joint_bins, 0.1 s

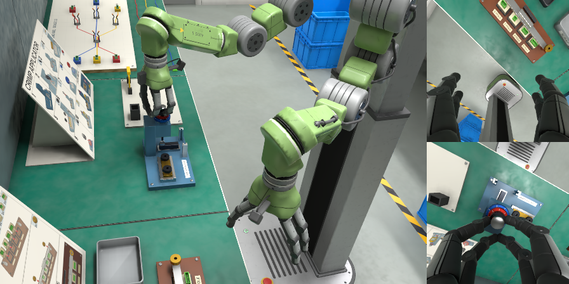R joints -19 6 50 58 119 149 25, 527 -41 969, 0 0 -100, -40 92 0, 20, tips 18 -18 145, 18 18 146, -18 4 146, -18 -6 146. L joints 41 -19 81 52 117 151 -153, 386 462 997, -1 0 -100, 65 -76 0, 126, tips 18 74 147, 18 -74 147, -18 -74 147, -18 74 147. Torso joints 780. Base. Camera 682 970 1681, -24 -74 -62, -96 26 7

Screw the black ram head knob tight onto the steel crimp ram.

128 128 127 129 127 129 133 11 128 128 128 128 128 128 128 128 128 128 128 128 128 128 128 128 128 128 128 255 128 128 128 128 128 128 128 128 128 128 128 128 128 128 128 128
